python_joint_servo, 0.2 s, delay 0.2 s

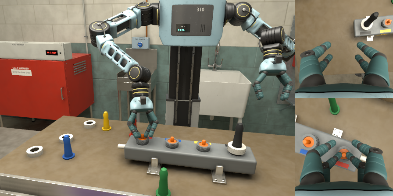R joints 65 46 -97 92 -132 46 -38, 551 -199 117, 44 10 -89, 21 -98 0, 36, tips 19 -26 131, 19 26 131, -19 12 133, -19 -12 133. L joints 18 53 -25 123 -137 85 -63, 480 260 251, 42 -4 -90, -22 -97 -6, 60, tips 19 38 131, 19 -38 131, -19 -38 131, -19 38 131. Torso joints 913. Base. Camera 1263 -133 493, -95 -7 -32, -7 100 0
right.servo_j([1.133, 0.807, -1.701, 1.598, -2.311, 0.809, -0.667])
right.gripper.move(0.036)
right.move_thumb(0.019, -0.026, 0.131)
right.move_index(0.019, 0.026, 0.131)
right.move_middle(-0.019, 0.012, 0.133)
right.move_ring(-0.019, -0.012, 0.133)
left.servo_j([0.305, 0.926, -0.430, 2.141, -2.385, 1.486, -1.103])
left.gripper.move(0.060)
left.move_thumb(0.019, 0.038, 0.131)
left.move_index(0.019, -0.038, 0.131)
left.move_middle(-0.019, -0.038, 0.131)
left.move_ring(-0.019, 0.038, 0.131)
torso.move(0.913)
base.move(0.000, 0.000, 0.000)

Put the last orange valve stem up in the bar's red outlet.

right.servo_j([1.135, 0.807, -1.690, 1.613, -2.326, 0.847, -0.613])
right.gripper.move(0.048)
right.move_thumb(0.019, -0.034, 0.131)
right.move_index(0.019, 0.034, 0.131)
right.move_middle(-0.019, 0.023, 0.132)
right.move_ring(-0.019, -0.023, 0.132)
left.move_index(0.019, -0.039, 0.131)
left.move_middle(-0.019, -0.039, 0.131)
left.move_ring(-0.019, 0.039, 0.131)
